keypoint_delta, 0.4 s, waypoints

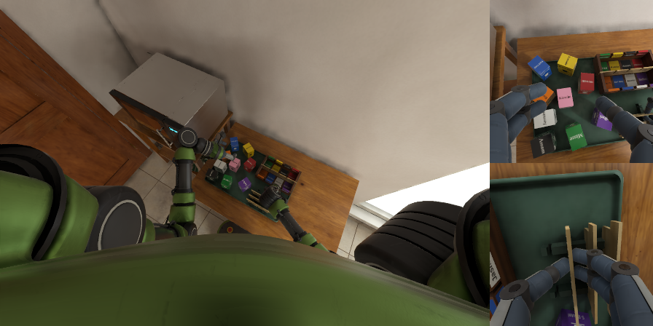R 132 956 204, -5 100 -8, -50 -10 -86, 0, tips 0 -8 144, 12 8 146, -12 7 146. L -78 722 387, 40 81 44, 74 0 -67, 58, tips 0 38 146, 12 -37 146, -12 -37 146. Base. Head 5 66. Camera 1017, 0 91 41, 100 0 0

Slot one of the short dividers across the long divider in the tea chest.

R503432522500499502492499508t500514493i500490496m500490496 L500500500504500497497500503t500500500i500500500m500500500 B500500500
